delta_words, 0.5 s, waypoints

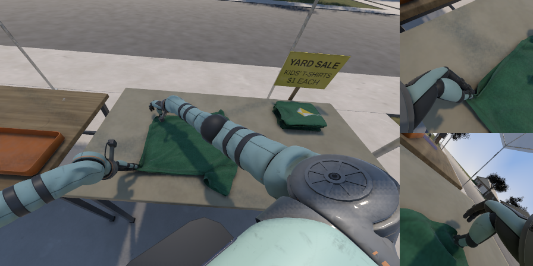R -211 561 604, -27 94 21, -74 -34 58, 44, tips 13 11 104, 17 68 105, 3 68 105. L -229 552 276, 69 64 34, 72 -65 -24, 0, tips 11 -36 104, 18 -39 104, 3 -42 107. Base. Head -32 45. Camera 585, 4 76 64, 100 -6 0

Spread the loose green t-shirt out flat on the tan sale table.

R up 5 close 1t500500500i500500500m500500500 L right 0t507464477i496523485m502517490 B500500500 E500500
